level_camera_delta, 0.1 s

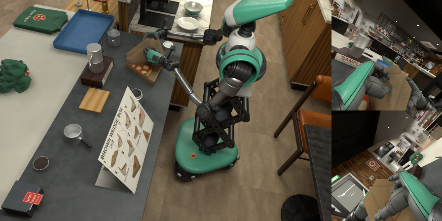R 13 1042 1422, 7 -9 -99, -98 -19 -6, 71, tips 15 -12 123, 15 104 124, 7 43 74, -10 40 66, -21 39 60. L 13 1046 1364, -16 26 95, 98 18 11, 12, tips 16 -35 124, 21 -63 125, 4 -62 125, -12 -63 122, -27 -66 109. Base. Camera 2096, 8 77 63, 99 -10 0

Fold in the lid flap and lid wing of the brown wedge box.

R501499481499500500501t500500500i500501500m500500500r500500499l500500500 L499500514499500500504t499504501i500500500m499500501r500500500l500500500 B500500500
